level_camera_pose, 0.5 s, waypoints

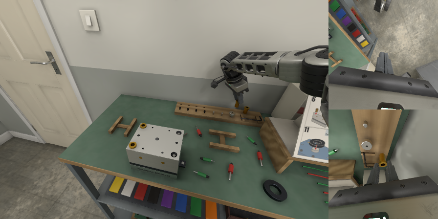R 359 344 549, 48 88 6, -12 -1 99, 22. L -347 220 96, 0 100 0, -85 0 -53, 0. Base. Head -21 36. Camera 444, 0 59 80, 100 0 0
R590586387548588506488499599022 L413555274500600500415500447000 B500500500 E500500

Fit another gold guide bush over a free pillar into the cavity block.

R552577359540588526446500584000 L413555274500600500415500447005
